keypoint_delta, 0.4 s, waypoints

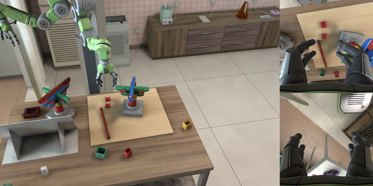R -965 921 1716, 0 100 0, 80 0 -60, 126, tips 18 -74 147, 18 74 147, -18 74 147, -18 -74 147. L -199 960 1250, 1 100 0, 100 -1 5, 59, tips 18 38 146, 18 -37 147, -18 -38 147, -18 37 147. Base. Camera 1937, 0 64 77, 100 0 0

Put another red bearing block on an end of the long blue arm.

R501500500500500500500500500i500500500m500500500 L491628503502501500493499498t500500500i500500500m500500500 B500500500
